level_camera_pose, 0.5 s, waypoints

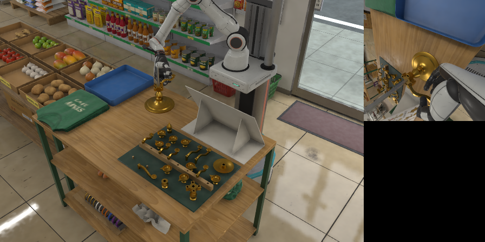R -97 1081 1834, 49 -1 -87, -26 95 -16, 7, tips 24 46 155, 25 88 156, 9 61 103, -14 58 92, -30 54 82. Base. Camera 2041, -1 61 79, 100 1 0
R476770708549499413474595484007t500500500i500500500m500500500r500500500l500500500 B500500500

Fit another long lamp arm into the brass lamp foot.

R474770711549499413473595484007i500499500m500501502r500500502l500501503
